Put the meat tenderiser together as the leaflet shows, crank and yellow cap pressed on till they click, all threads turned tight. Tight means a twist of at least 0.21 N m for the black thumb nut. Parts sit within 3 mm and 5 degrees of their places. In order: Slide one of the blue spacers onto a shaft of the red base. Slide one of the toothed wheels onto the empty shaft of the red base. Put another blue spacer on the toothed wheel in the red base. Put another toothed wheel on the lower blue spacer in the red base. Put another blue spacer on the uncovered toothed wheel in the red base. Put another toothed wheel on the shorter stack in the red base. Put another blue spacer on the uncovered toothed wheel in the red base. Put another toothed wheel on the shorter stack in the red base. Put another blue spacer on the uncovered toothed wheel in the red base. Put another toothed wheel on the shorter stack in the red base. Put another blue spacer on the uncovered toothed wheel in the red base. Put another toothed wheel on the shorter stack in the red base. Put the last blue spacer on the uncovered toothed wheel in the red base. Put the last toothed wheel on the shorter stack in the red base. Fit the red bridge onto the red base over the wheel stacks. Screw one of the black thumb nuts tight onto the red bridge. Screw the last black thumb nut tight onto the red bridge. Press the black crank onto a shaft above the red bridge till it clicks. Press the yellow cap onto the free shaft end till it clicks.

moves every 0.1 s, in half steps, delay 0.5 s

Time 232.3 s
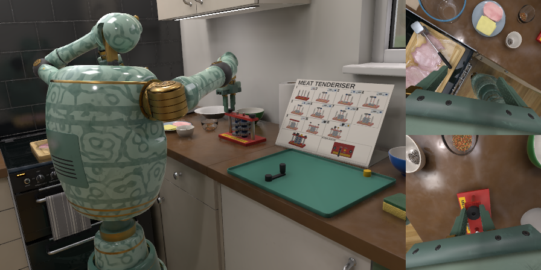C516 R523584632499600501586500551028e510535561 L400547638518596523578500437110e324524627

hold
hold
R500500500500500502510
hold
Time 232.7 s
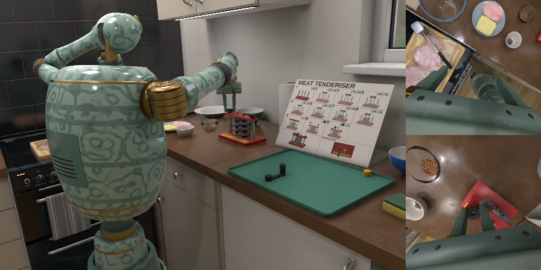C516 R524584632499600501597501476027e509535561 L400547638518596523578500437110e324524627

hold
R500498498500498500500
R500498498500492500500
R498498498500454500500
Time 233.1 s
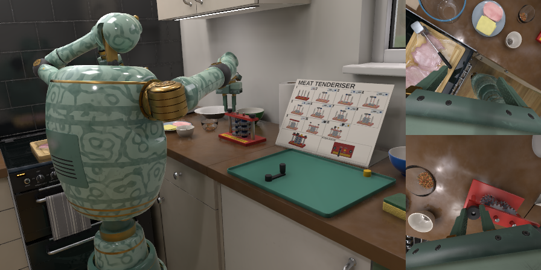C516 R524584632500600501591501459027e509536562 L400546638518596523578500437110e324524627

R498500500500410500500
R498498500502390500500
R498498498502388500500
R500498498502388498500
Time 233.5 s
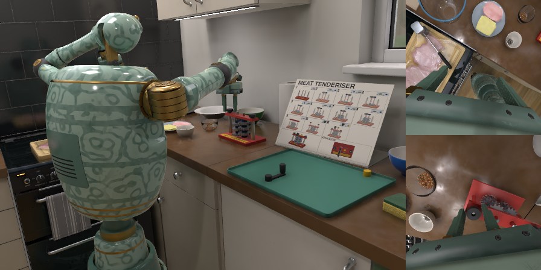C516 R524584632499600501591501459037e509536562 L400547638518596523578500437110e324524627

R498498498500388498500
R498498498500388500500
R498500498500388500500
R500500496500388500500
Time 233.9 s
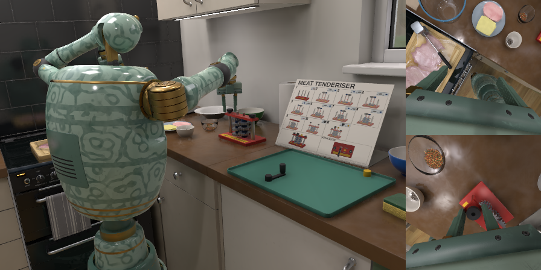C516 R523584633499600501599501512037e509535562 L400547638518596523578500437110e324524627

R500498496500388500500
R500498498502388500500
R500500498502388500500
R502498498500386500500
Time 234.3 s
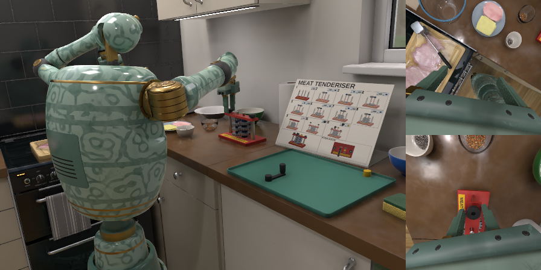C516 R523584632499600501557500582037e509534561 L400547638518596523578500437110e324524627

R502498498500388500500
R500498498502388500500
R500500498502388500500
R502500498500388500500
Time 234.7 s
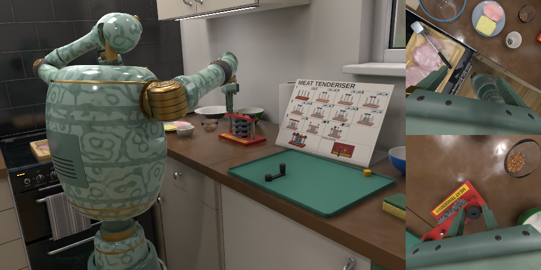C516 R523584632499600501478499597037e510533561 L400547638518596523578500437110e324524627

R502500498500388500500
R502498500502388500500
R502498500502388500500
R502498500500388500500
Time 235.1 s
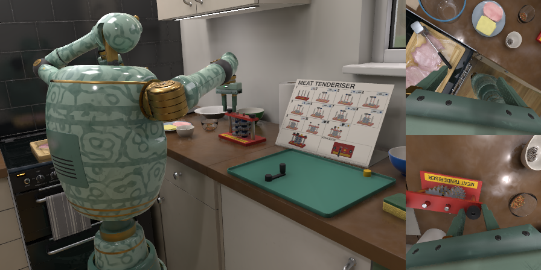C516 R523584632499600501413499549037e511532560 L400547638518596523578500437110e324524627

R502498502500388498500
R500498502502386500500
R500500500500394500500
R500500498500434500500
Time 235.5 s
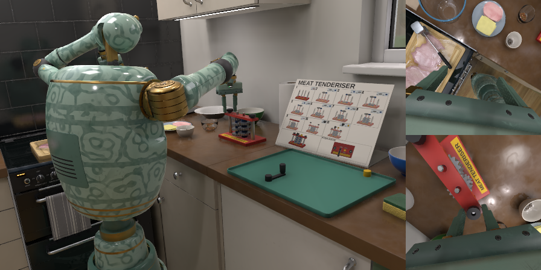C516 R524584631499600501405499468037e511532560 L400547638518596523578500437110e324524627

R498498500500476500500
R500498500
hold
R500500498500502500485
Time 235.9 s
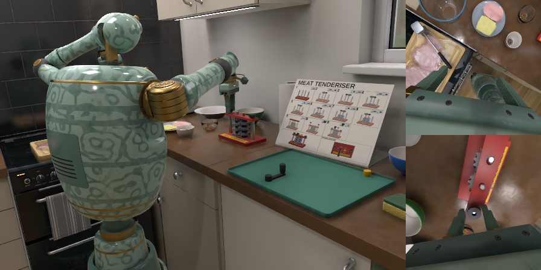C516 R524584632499600501461501408037e510532561 L400547638518596523578500437110e324524627

hold
hold
hold
R500498500500508500500
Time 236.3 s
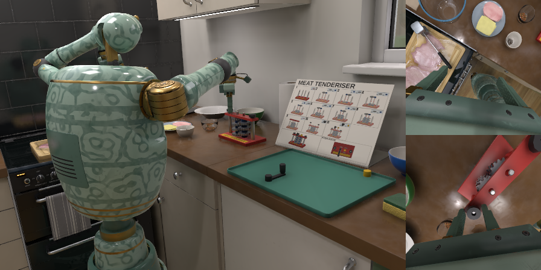C516 R524584632499600501490501401037e509532561 L400547638518596523578500437110e324524627

R500498498500546500500
R500498498500588500490
R500498498500608500500
R500498498500610500500
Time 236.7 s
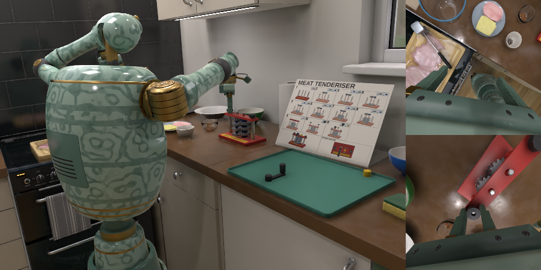C516 R524584632499600501489501401029e509532561 L400547638518596523578500437110e324524627

R500498498500612500500
R498498498500614500500
R498498498500614500500e506508499
R498498498500612502500
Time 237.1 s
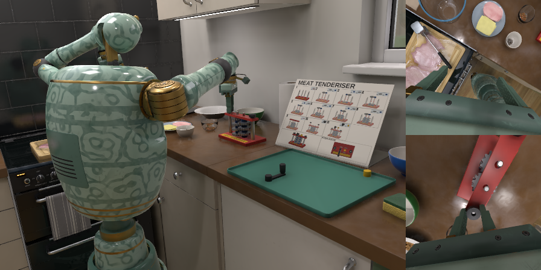C516 R524584632499600501457500410029e510532561 L400547638518596523578500437110e324524627

R498498500500612502500
R498498500500614502500
R498498500500614502500
R498498500500612502500
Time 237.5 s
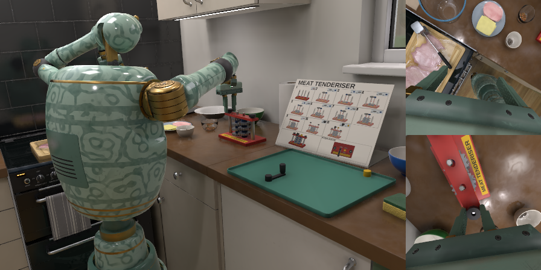C516 R524584631499600501404500471029e511532560 L400547638518596523578500437110e324524627

R498498502500612502500
R500498502500612502500
R500498502500612502500
R500498502500614500500
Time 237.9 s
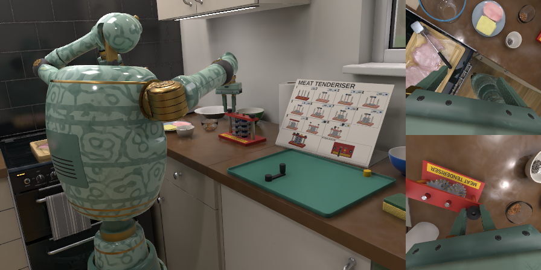C516 R523584631500600501414499551029e511533560 L400546638518596523578500437110e324524627

R500498502500612500500
R500498502500612500500
R502498500500612500500
R502498500500612500500
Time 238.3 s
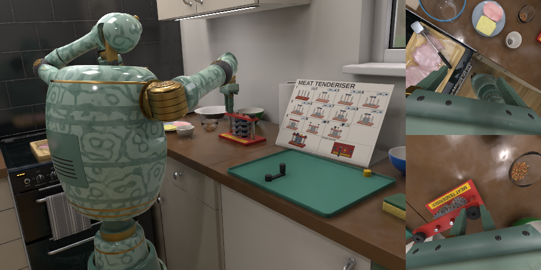C516 R523584632499600500480499598029e510534561 L400547638518596523578500437110e324524627

R502498500500614500500
R502498500500612500500
R502498500500612500500
R502498500500606500500
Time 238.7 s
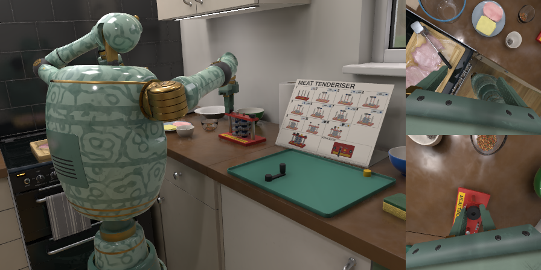C516 R523584632499600501560500580029e509535561 L400546638518596523578500437110e324524627

R502498500500566502500
R500498500500524502500
hold
hold
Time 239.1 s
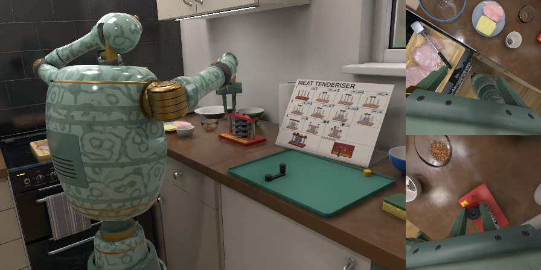C516 R524584632499600501600501509029e509535561 L400547638518596523578500437110e324524627

R500498500500498500510
R500498500500498500508
hold
hold
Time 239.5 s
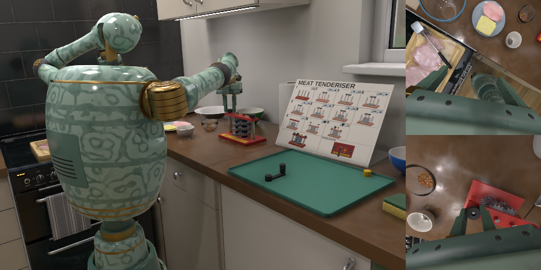C516 R524584632499600501591501460029e509536562 L400547638518596523578500437110e324524627

R500500498500492500500
R498500498500454500500
R498500498500412500500
R498498498500390500500
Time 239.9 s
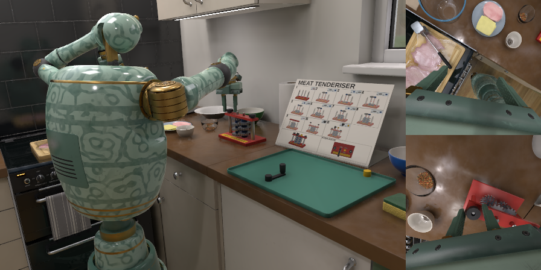C516 R524584633500600501592501460037e509535562 L400547638518596523578500437110e324524627

R498498498500386500500
R498498498502386500500
R498498498502388500500
R498498498500388500500
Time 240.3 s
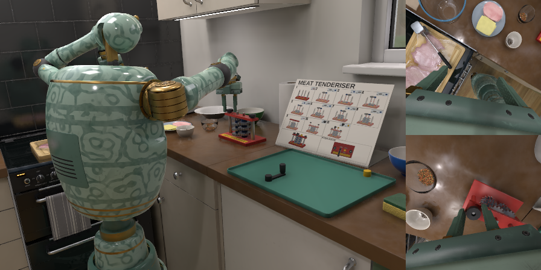C516 R524584633499600501596501473037e509535562 L400547638518596523578500437110e324524627

R498500498500388500500
R498500498500388500500
R500498496500388500500
R502498496500388500500
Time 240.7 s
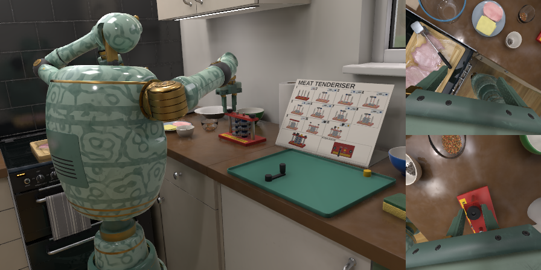C516 R523584632499600501585500553037e510535561 L400547638518596523578500437110e324524627

R502498498502386500500
R500498498502388500500
R502498498502388498500
R502500498500386500500
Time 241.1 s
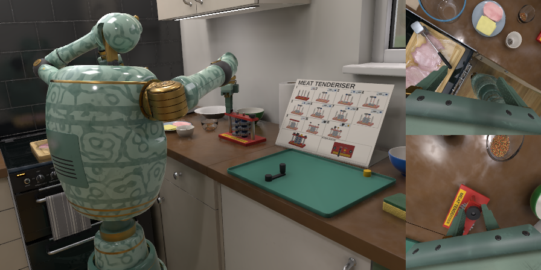C516 R523584632499600501518499598037e510534561 L400547638518596523578500437110e324524627

R502500498500388500500
R502500498500388500500
R502498498502388500500
R502498500502386500500
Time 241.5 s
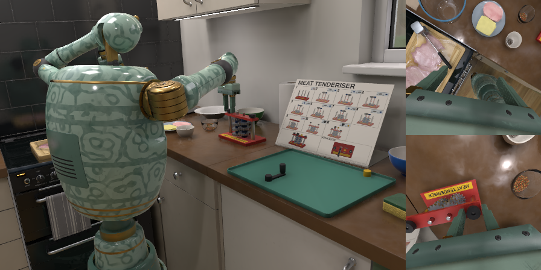C516 R523584632499600501439499579037e511533560 L400547638518596523578500437110e324524627

R502498500500388500500
R500498500500388500500
R500498502500386500500
R502500502502388500500
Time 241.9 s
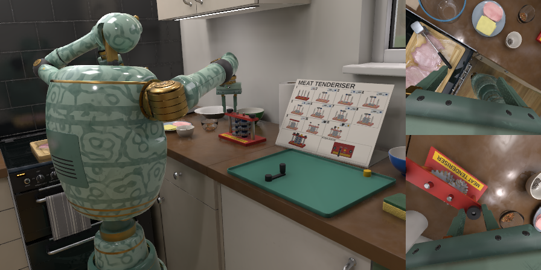C516 R524584631499600501400499508037e511532560 L400547638518596523578500437110e324524627

R500500500502396500500
R500498500500434500500
R500498500500476500500
hold
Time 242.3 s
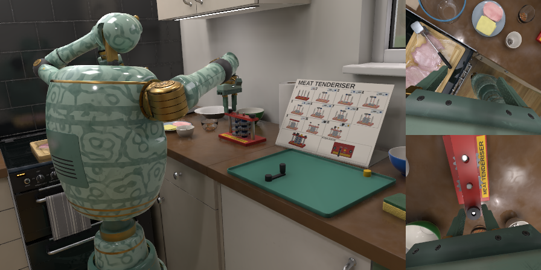C516 R524584632499600501428500431037e510532560 L400547638518596523578500437110e324524627

hold
R500498498500500500481
hold
hold
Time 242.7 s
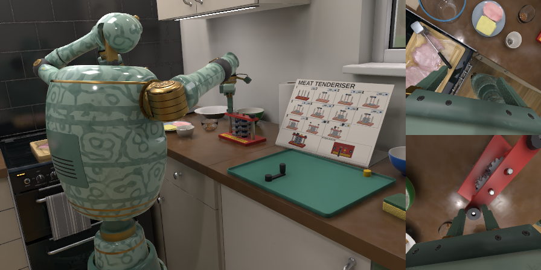C516 R524584632499600501489501401037e509532561 L400547638518596523578501437110e324524627

hold
R498500498500508500500
R498500498500544500500
R498500498500582500500
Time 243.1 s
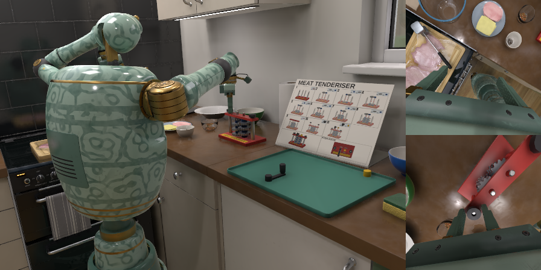C516 R524584632499600501490501400029e509532561 L400547638518596523578500437110e324524627

R498500498498600500500
R498500498498604500500
R498500498500606500500
R498500498500606500500e508508497
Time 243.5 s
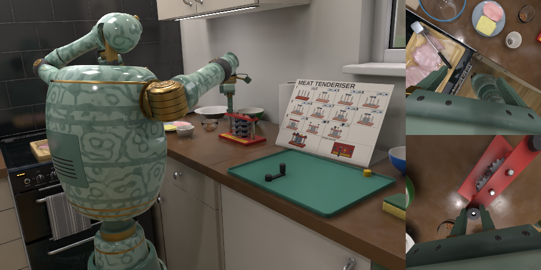C516 R524584632499600501484501401028e510532561 L400547638518596523578500437110e324524627

R498500500500604502500
R498500500500604502500
R498500500500604500500
R498500500500604500500
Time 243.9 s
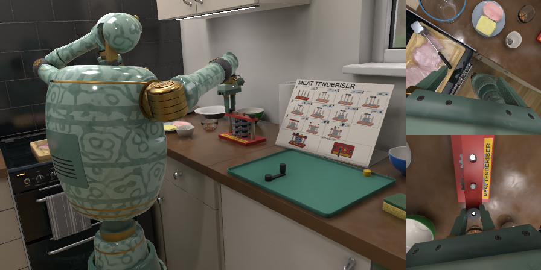C516 R524584631499600501422500437028e510532560 L400546638518596523578500437110e324524627

R498500502500604500500
R498500502500606500500
R500500502500606500500
R500500502500604500500
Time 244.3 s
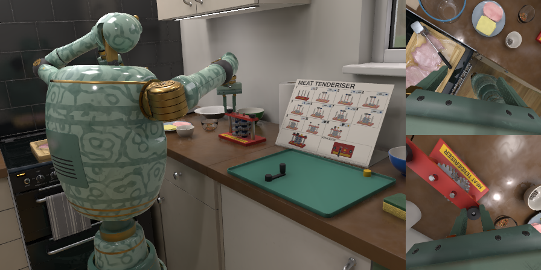C516 R523584631499600501401499510027e511533560 L400546638518596523578500437110e324524627

R500500502500604500500
R500500502500606500500
R502500502500606500500
R502500502498604500500
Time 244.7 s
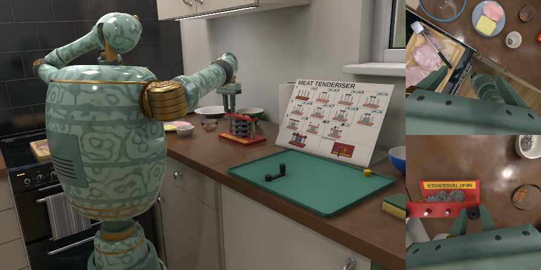C516 R523584631499600501437499577027e511533560 L400546638518596523578500437110e324524627

R502500500498604500500
R502500500500606500500
R502500500500606500500
R502500500500604502500
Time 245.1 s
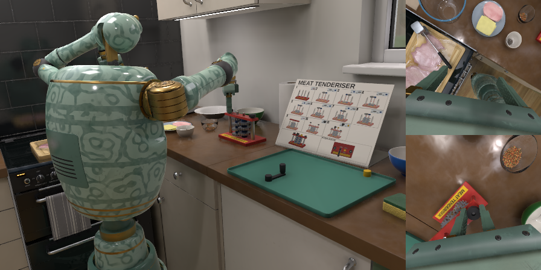C516 R523584632499600501509499600027e511534560 L400546638518596523578500437110e324524627

R502500500500604502500
R502500498500598502500
R502500498500564500500
hold
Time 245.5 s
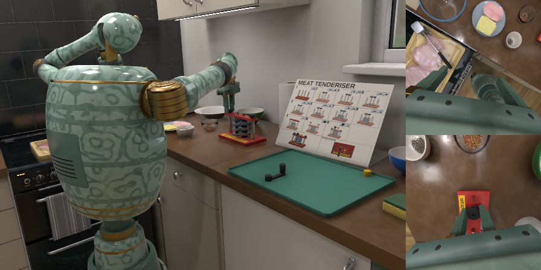C516 R523584632499600501577500564027e510535561 L400547638518596523578500437110e324524627

R500500500500508500500
hold
hold
R500500500500506500510
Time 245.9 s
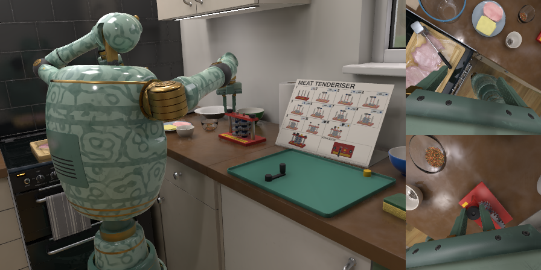C516 R524584633499600501600501500028e510535561 L400547638518596523578500437110e324524627

R500500500500504500509
hold
hold
R500494496
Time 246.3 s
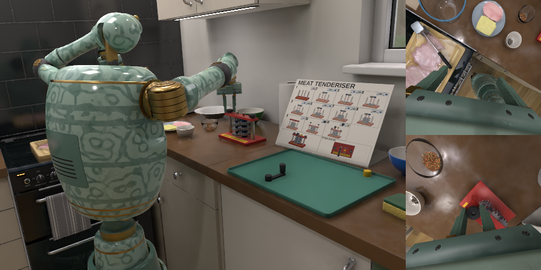C516 R524584632499600501600501496028e510535561 L400547638518596523578500437110e324524627

R502474482500494500500
R506456465500486500500
R509464439500476502500
R510484418500466502500
R511496406500462500500e586502409
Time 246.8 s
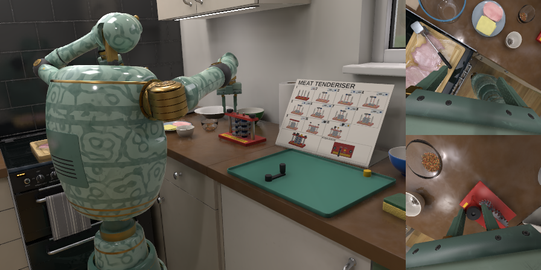C516 R524585633499600501600501494037e509535561 L400547638518596523578500437110e324524627

R511498404498462500497e570504413
R511500406498462502500e557498417
R511502406498460502500
R511506406498460500500
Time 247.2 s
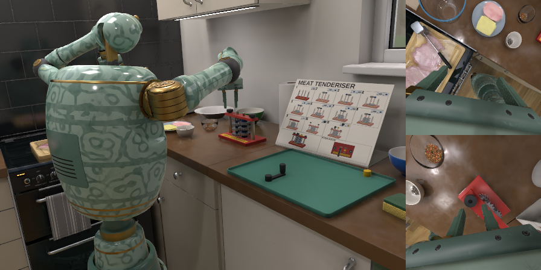C516 R525578625499600501600501504037e520531553 L400547638518596523578500437110e324524627

R513508406498462500500
R511514408498462502500
R512518410498462502500
R512520410498462500500
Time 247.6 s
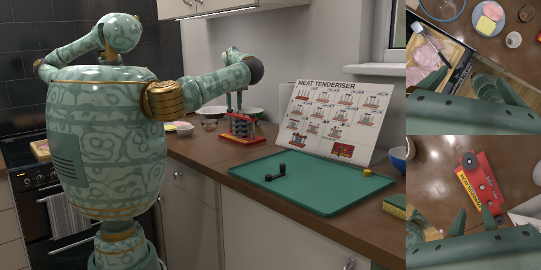C516 R527578606499600501595500532034e536530534 L400547638518596523578500437110e324524627

R511520408498462500500
R511520408500460500500
R511520408500460500500
R513520408498460500500
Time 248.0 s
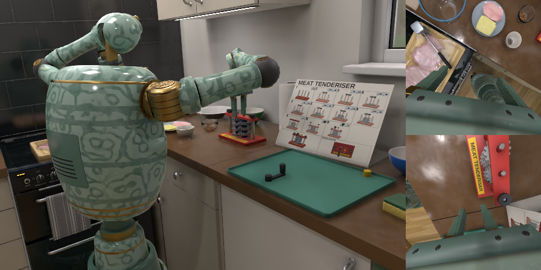C516 R530580586499600501582500558034e544531515 L400547638518596523578500437110e324524627

R514520410498462500500
R512520410498462500500
R511518408498462500500
R511518408498462500500
